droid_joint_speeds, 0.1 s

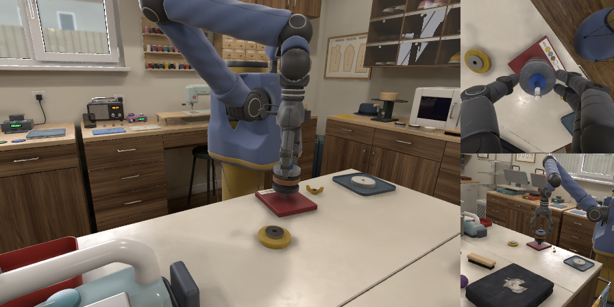R joints -2 129 5 122 -69 33 11, 529 -546 1000, 0 0 -100, -49 87 0, 68, tips 0 -47 177, 15 43 178, -15 45 178. Torso joints 495. Base. Camera 920 -1145 1242, -69 67 -29, 69 72 1

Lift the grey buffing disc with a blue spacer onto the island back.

[0.00, 0.00, 0.00, -0.01, 0.00, 0.00, -0.01, 0.67, 0.000, 0.010, -0.006, 0.000, -0.011, -0.002, 0.000, -0.015, -0.003, -0.001, 0.000, 0.000, 0.00]
